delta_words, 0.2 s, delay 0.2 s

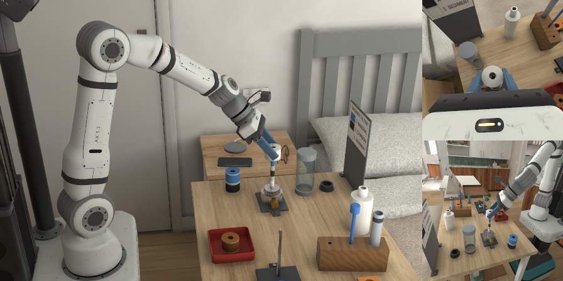R 160 658 1237, 63 77 -12, -19 1 -98, 43. Camera 1612, -1 45 89, 100 3 0

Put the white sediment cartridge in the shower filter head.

R down 9 close 6
